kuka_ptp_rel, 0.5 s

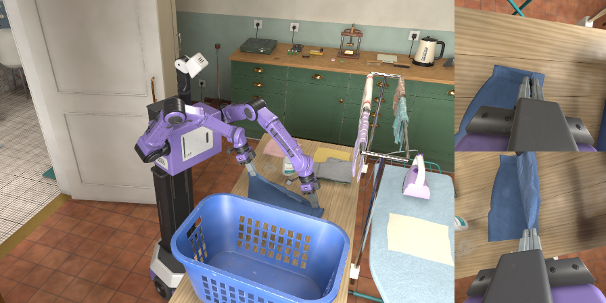R joints 148 -5 59 109 -52 -48 90, 410 107 985, 42 16 -89, 36 -93 0, 3. L joints 125 -9 -4 70 16 -36 32, 699 213 903, 41 5 -91, 32 -94 9, 7. Torso joints 702. Base. Camera 1400 -1011 2032, -61 59 -53, 69 72 -1

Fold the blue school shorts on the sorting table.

R: PTP_REL {A1 2.24, A2 3.41, A3 -2.81, A4 4.24, A5 -0.86, A6 0.65, A7 3.17}
R: GRIP(0.1)
L: PTP_REL {A1 -3.92, A2 -3.99, A3 1.84, A4 -8.23, A5 0.48, A6 -4.47, A7 2.31}
L: GRIP(7.9)
SET_base({forward 0.0, left 0.0, turn_left 4.47})
